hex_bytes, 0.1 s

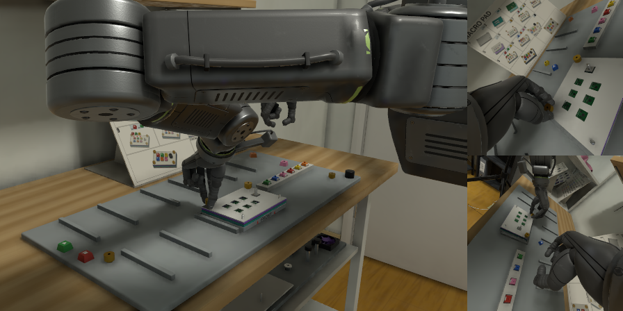R 104 222 929, 0 100 0, -85 0 -53, 11, tips 15 23 90, 14 56 91, 6 36 62, -8 34 55, -18 33 50. L -35 311 729, 0 100 0, 45 0 -90, 8, tips 9 -27 105, 23 -45 106, 9 -51 106, -8 -35 53, -18 -33 48. Base. Camera 361, 1 30 95, 100 -3 0

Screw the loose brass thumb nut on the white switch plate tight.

800800800800800800DE7800800800800800800800800800800800800800800800800800800800800800D2580180D8028008008007EF7F7801800800800800800800800800800
